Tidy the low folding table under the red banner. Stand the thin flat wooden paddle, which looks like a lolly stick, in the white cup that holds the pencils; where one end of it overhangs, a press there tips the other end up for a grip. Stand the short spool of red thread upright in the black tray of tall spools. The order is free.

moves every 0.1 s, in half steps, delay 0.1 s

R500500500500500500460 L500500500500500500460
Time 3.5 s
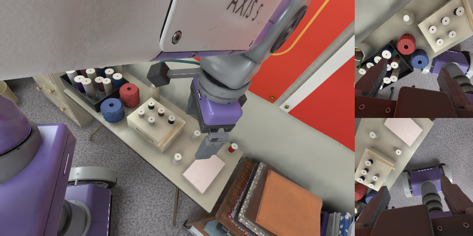C554 R523575293500600500514500401094e471499242 L479586377500600500514500401094e425491339

R498508504503496498460 L511508491498494501460
R495522510506490494460 L527522479499486503460
R491536517510484489460 L545534466498478504500
R487546522512478486460 L557544456497472507500
R486550523515476482460 L568550450497468507460
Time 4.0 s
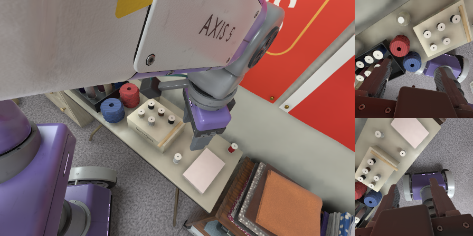C554 R521581296506600506523504403050e470498241 L486592371498600498527499404075e431492341

R485552525516474481460 L570554446497464507468
R483554526516474483472 L572556445494464506500
R483556526516474483500 L572556445494464506500
R483556526517474482500 L572554445497464507500
R483554526517472482500 L572554445497464507500
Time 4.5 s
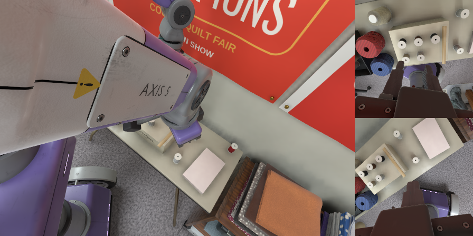C554 R517597303519595523548512413000e469497240 L506607356492599492557498418036e452502341

R483554526516472481500 L567552448496466505500
R484554528516474481500 L561546454496470505500
R482554528517474482500 L550536463498476504500
R482554525516474483500 L536528471498482501500
R484552524515474482500 L522518482498488501500
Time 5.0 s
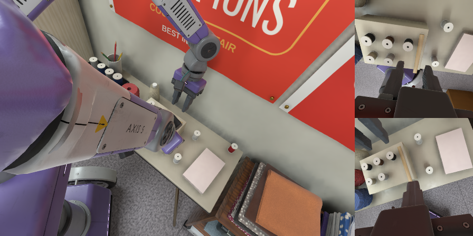C554 R512613311526585545572514432000e472502248 L523620343489599487579500438036e472516336

R482552525516474481500
R482554525517474482500
R484554524517474482500 L500500500
R485554521517474482500
R485554521516474481500
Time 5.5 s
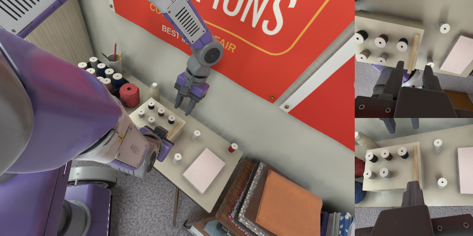C554 R508627317526574562587509452000e474512259 L524621342489598486580500440036e473517336

R487550517515476482500
R489546513512478486500
R495538510512482488500
R498528504509486492500
R498516501506492494500
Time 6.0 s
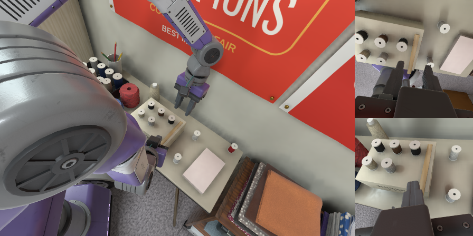C554 R505639321521562576596501472000e481528267 L524621342489598486580500440036e473517336

R500508500
hold
R500500500
hold
R500504500
R500514500e498512508
R500518500e499516510
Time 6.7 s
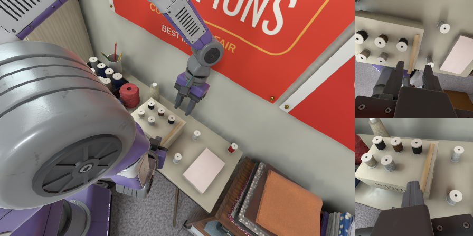C554 R505641321521560577597500474000e482533268 L524621342489598486580500440036e473517336

R500516500
R500510500
R500508500 L500500500
R500506500
R500506500
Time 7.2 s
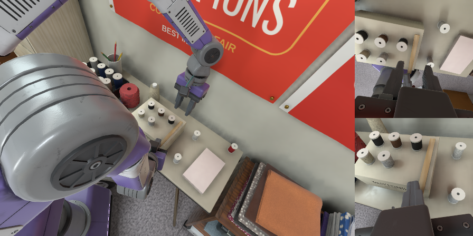C554 R505645321521560577597500474000e483536269 L524621342489598486580500440036e473517336

R500506500
R500506500
hold
hold
L500502500
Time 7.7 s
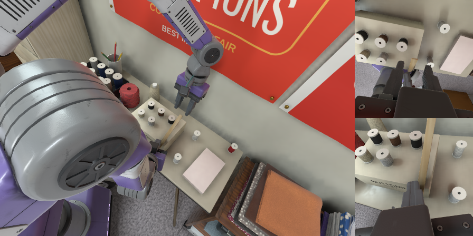C554 R505646321521560577597500474000e483537269 L524621342489598486580500440036e473517336

L499518498
L498536497
L497544495
L497542495
L497534495
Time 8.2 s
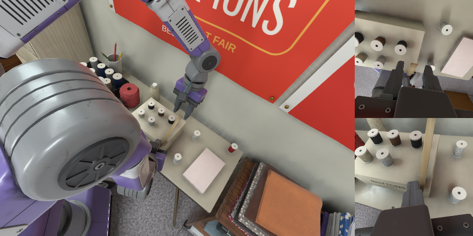C554 R505646321521560577597500474000e483537269 L523627341489598486580500440036e475520336

L498524497
L499512498
hold
hold
hold
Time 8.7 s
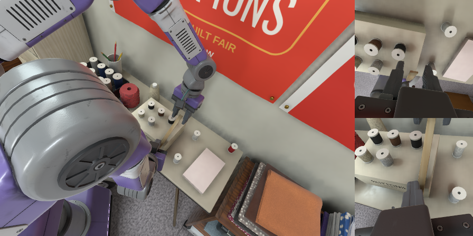C554 R505646321521560577597500474000e483537269 L523633341489598486580500440036e477523337

hold
L500500500500502500473
hold
hold
hold
hold
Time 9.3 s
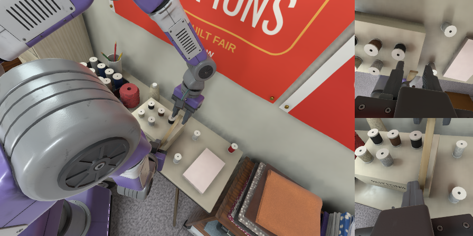C554 R505646321521560577597500474000e483537269 L523633341489598486579500439036e477523337

hold
hold
hold
R497490495 L502488503500500500496
R490474483 L503466510500498500504
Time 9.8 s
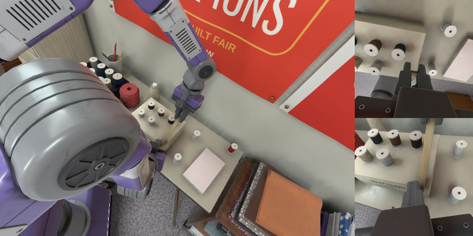C554 R504645320521560577597500474000e483536269 L523632341489598486579500439013e476522337

R484456470 L496446521504496500500
R482442459 L482436536509490499500
R483432452e485430467 L467438553515484498500
R482426448 L451446565520480498500
R483430449 L440458571522478498500
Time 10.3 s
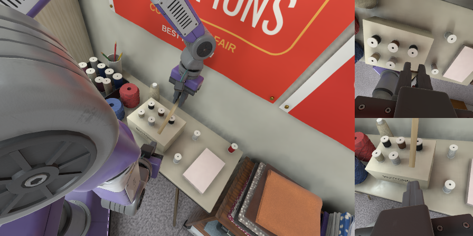C554 R500631310521560577597500474000e480523263 L518617350492599494585504447013e469513336

R486438454 L437466573523476500500
R492450463 L433474575525476499500
R493464474 L432478576524476497500
R494478483 L431482575524474497500
R498490492 L430484573525474499500
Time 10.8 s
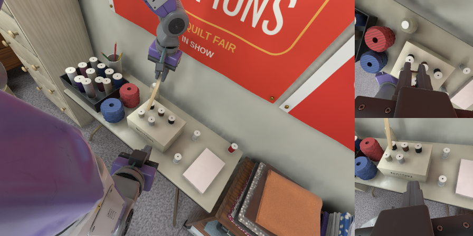C554 R497616300521560577597500474000e476507250 L498609373493598516596511473013e456500335

L431484572525476499500
L430482573525476499500
L430482573527474498500
L430482573527474498500
L430482573525476499500
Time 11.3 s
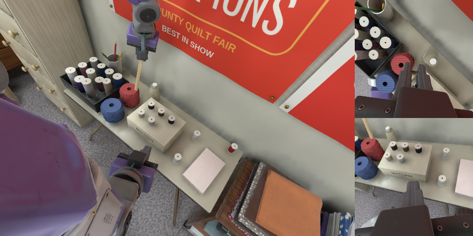C554 R497616299521560577597500474000e476507250 L478604393488592537599513500013e451496333

L429484571524476497500
L429484571524474497500
L429482571525474499500
L429480571525476499500e525514499
L429480571525476499500e530520503
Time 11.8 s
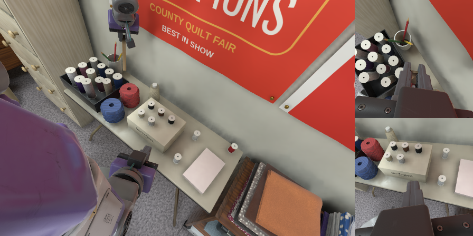C554 R497616299521560577597500474000e476507250 L461600411480583552597508523013e453497332

L429482569525476499500e536526506
L435484563522478498500
L446486554520480498500
L455488541516484500500
L472492527512490500500
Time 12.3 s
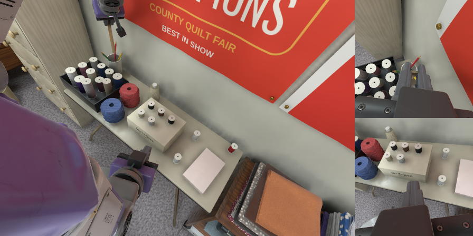C554 R497616299521560577597500474000e476507250 L442595429469571563589499545013e462505335

L490496511
hold
hold
hold
R500500500500500500540 L502524499498504501500
R500500500500500500540 L504546500498508501500
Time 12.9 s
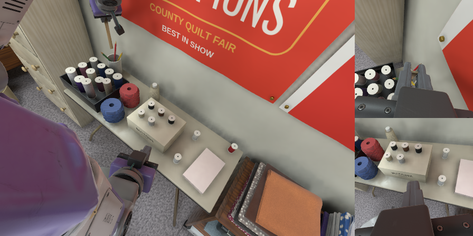C554 R497616299521560577597500474000e476507250 L441595430468570564589498546013e465507335

R500500500500500500540 L504562500501508502500
R500500500500500500540 L504572500501506502500
R500500500500500500530 L503578501500504500500
L500580500
L502576499
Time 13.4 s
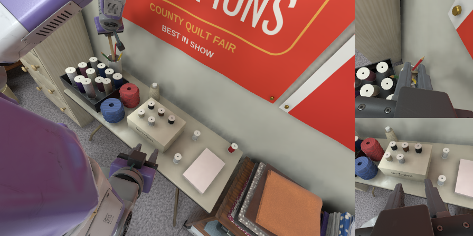C554 R497616299521560577597500474048e476507250 L442614430471569566591499541013e479527338

L502566499
L502554499
L500544500
L500532500
L500524500
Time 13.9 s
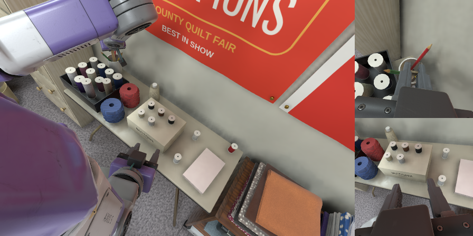C554 R497616299521560577597500474048e476507250 L442629430471569566591499541013e483540340

L502512499
hold
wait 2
L500500500500500500515
hold
hold
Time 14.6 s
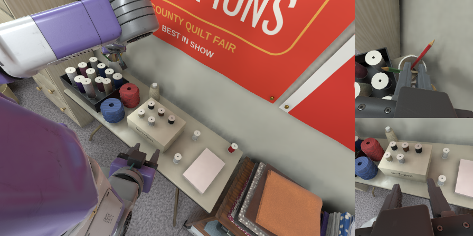C554 R497616299521560577597500474048e476507250 L442632430471570566591499541013e484543340

hold
hold
hold
L500496500
L506478494498506501500
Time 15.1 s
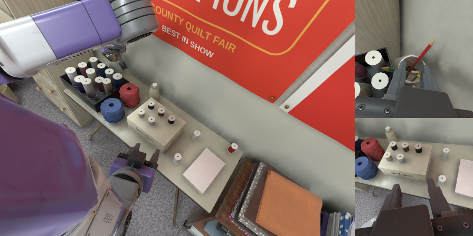C554 R497616299521560577597500474048e476507250 L442632430471570566591499541028e484543340

L516458483497516502500e502464473
L539454467497524502500
L559460455495530503500
L576474447495532503500
L585488444495532503500
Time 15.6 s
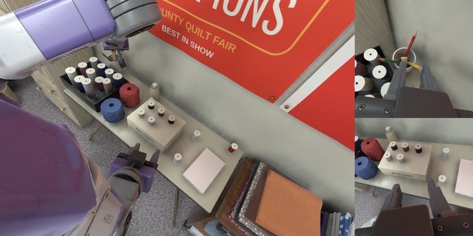C554 R497616299521560577597500474048e476507250 L452622422484571568598502522028e485535330

L590498441495530503500
L590506441495530503500e513496433
L590512441495528503500e513502436
L590514441496528500500
L590514441496528500500
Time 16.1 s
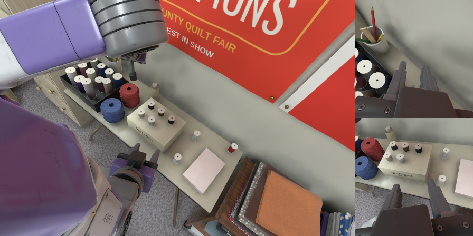C554 R497616299521560577597500474048e476507250 L480623404503575566599505490028e489532309

L590514441495528503500
L590514441495528503500
L590514441497528502500
L590514441497528502500e499502463
L589514439494528501500e498498473
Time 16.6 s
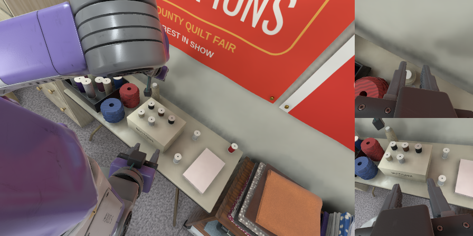C554 R497616299521560577597500474048e476507250 L502627389517577561594506467028e489530299

L589514439494528501500e496494481
L588514440497528502500
L589516439497528502500
L589514439495528503500
L589514439494526501500
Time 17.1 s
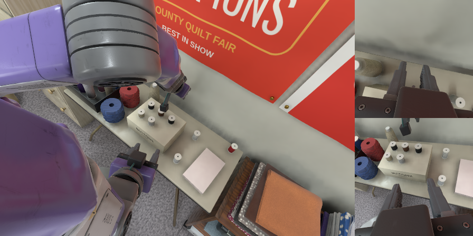C554 R497616299521560577597500474048e476507250 L527631372530580552582506443028e488530294

L588514440494528501500
L588514437495528503500
L587516438495528503500
L587516438496528500500
L588514437496528500500
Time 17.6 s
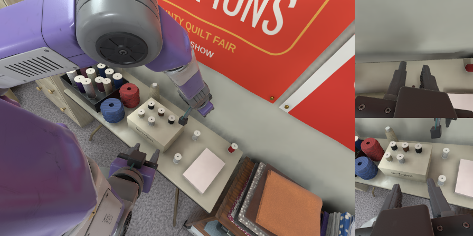C554 R497616299521560577597500474048e476507250 L551635355540583539564505423028e488528304

L588514437495528503500
L588514440495528503500
L587518438494530501500
L586520437494530501500
L576522444496528500500
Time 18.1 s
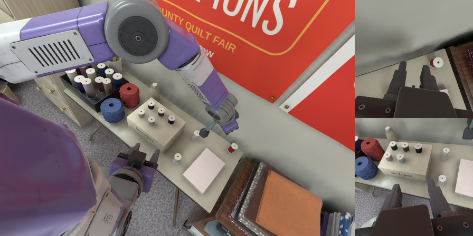C554 R497616299521560577597500474048e476507250 L575639338546585523541503409028e490539321

L563526453496524500500
L544528464496520500500
L526526477498514501500
L513518490500508500500
hold
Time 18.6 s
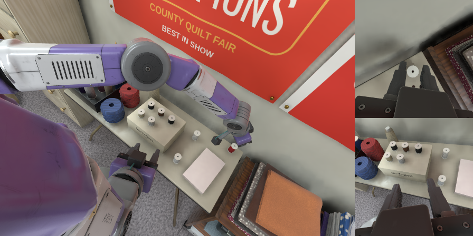C554 R497616299521560577597500474048e476507250 L588645328548587512524501403028e493559323

hold
hold
L500500500500500500520
hold
hold
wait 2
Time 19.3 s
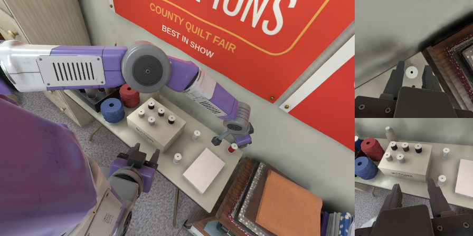C554 R497616299521560577597500474048e476507250 L588646328549587512523501403048e493561323

hold
L499504498
L499520498
L500538500
L501544502
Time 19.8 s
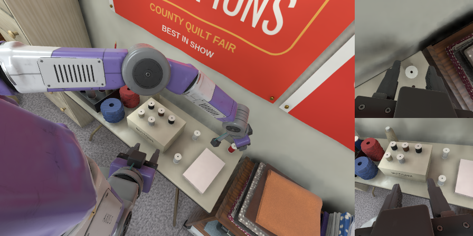C554 R497616299521560577597500474048e476507250 L588649328549587512523501403048e493562322

L500544500
L500534500
L500524500
L500512500
hold
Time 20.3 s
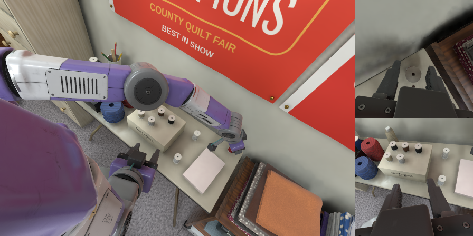C554 R497616299521560577597500474048e476507250 L588658328549587512523501403048e493572320

hold
L500500500500500500475
hold
hold
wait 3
L500496500
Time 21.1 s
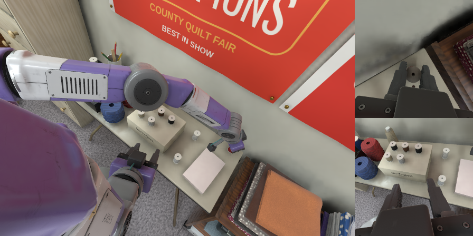C554 R497616299521560577597500474048e476507250 L588658328549587512523500403026e493573320

L500476500500492500500
L500450500500484500495
L496428505500476500500
L488418507500470500500
L478418511500466500500e495414496
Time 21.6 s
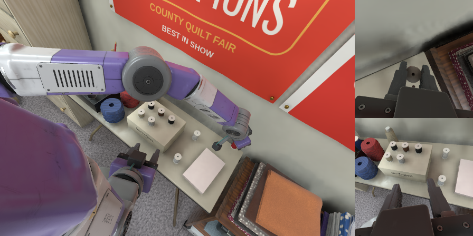C554 R497616299521560577597500474048e476507250 L587646329547586519537500407026e494562319

L467424515498464501500e491416496
L456434520498464501500e488418491
L447444520501464502500e483422487
L435456523501462502500
L427466526500462500500
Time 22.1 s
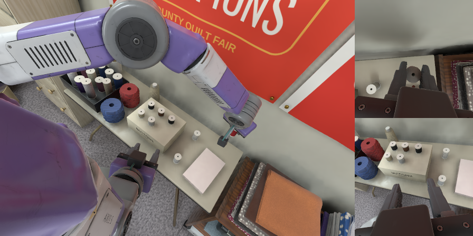C554 R497616299521560577597500474048e476507250 L574627334537586534568500427026e490535316

L417476529500464500500
L409484532501464502500
L404494535499464503500
L400502535499464503500
L397506534501466502500e476462496
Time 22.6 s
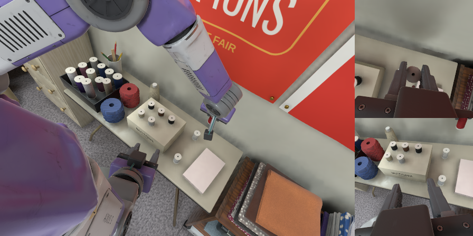C554 R497616299521560577597500474048e476507250 L549623343523587544589500454026e483519313

L397506534500466500500
L397508534500466500500
L399508533501466502500
L397506534501466502500
L396506533498466501500
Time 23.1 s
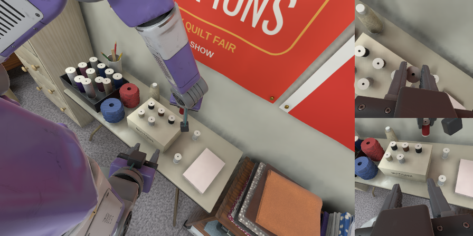C554 R497616299521560577597500474048e476507250 L523624352510586550598500482026e478512312

L398506532498466501500
L396508533501466502500
L399506533501468502500e488488507
L398506532500468500500e488490514
L396506533500466500500e492494514
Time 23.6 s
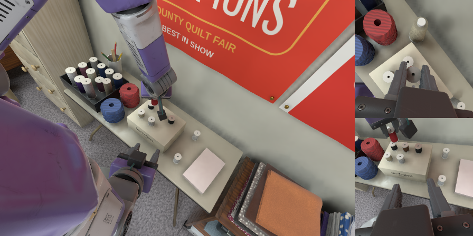C554 R497616299521560577597500474048e476507250 L495626361494587550599500513026e474508312

L398506532500466500500e496498512
L399506531500466500500e497500514
L398506532501466502500e499504517
L398506532499466503500e502508520
L397506530498466501500e512516516
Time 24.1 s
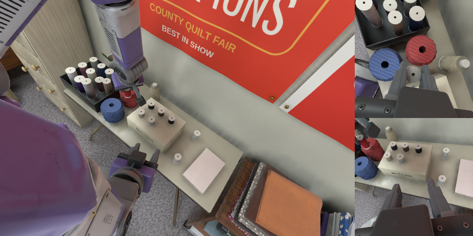C554 R497616299521560577597500474048e476507250 L466628369478586545590500544026e473507316

L398508529500466500500
L401510530500466500500
L407512528500468500500
L417512525500472500500
L438516517501476502500
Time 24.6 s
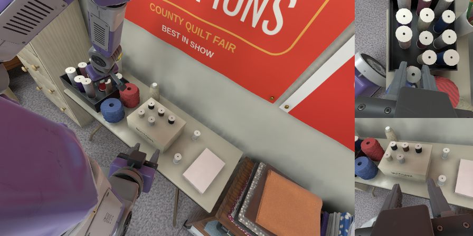C554 R497616300521560577597500474048e476507250 L438631378464587535570500572026e475514327

L461518509500482500500
L481512504500490500500
hold
hold
hold
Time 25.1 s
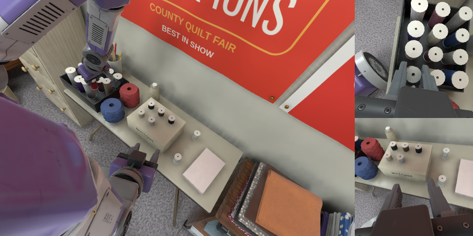C554 R497616299521560577597500474048e476507250 L432633379461587531563500578026e475517331

L501520502
L501540502
L500552500
L502558499
R500500500 L502558499e528570504
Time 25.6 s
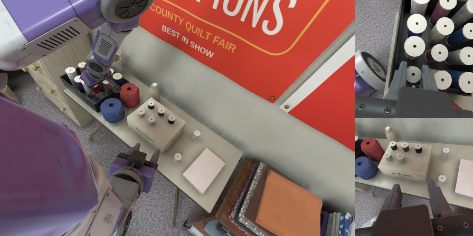C554 R497616299521560577597500474048e476507250 L432642380461586531563500578026e482527331

L500554500
L500546500
L500536500
L502526499
L500518500
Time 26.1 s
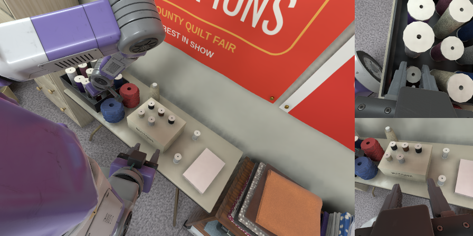C554 R497616299521560577597500474048e476507250 L432656379461587531563500578026e488544332

L500510500
hold
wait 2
L500500500500500500515
L500500500500500500507
hold
